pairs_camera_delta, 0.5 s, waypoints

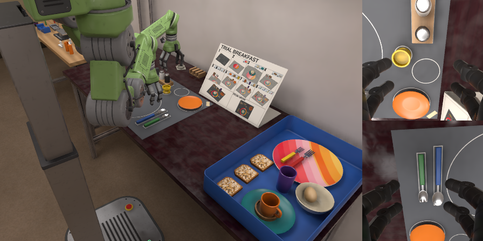R -142 -107 1268, 0 80 59, -62 -47 63, 61, tips 18 -39 146, 18 39 146, -18 39 146, -18 -39 146. L -51 -310 1541, 1 80 60, 77 -38 50, 84, tips 18 50 147, 18 -50 146, -18 -50 147, -18 51 147. Base. Camera 823, 0 -80 -60

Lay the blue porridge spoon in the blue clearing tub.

R: position x=+0 y=+0 z=-1 rotation rx=+0.4 ry=+0.0 rz=+0.0 grip=+1 thumb thumb_x=+0 thumb_y=+0 thumb_z=+0 index index_x=+0 index_y=+1 index_z=+0 middle middle_x=+0 middle_y=+0 middle_z=+0 ring ring_x=+0 ring_y=+0 ring_z=+0 | L: position x=+1 y=+0 z=-2 rotation rx=+0.1 ry=+0.0 rz=+0.1 grip=+1 thumb thumb_x=+0 thumb_y=+0 thumb_z=+0 index index_x=+0 index_y=+0 index_z=+0 middle middle_x=+0 middle_y=+0 middle_z=+0 ring ring_x=+0 ring_y=+0 ring_z=+0 | base forward=+4 left=+31 turn_left=+0.8
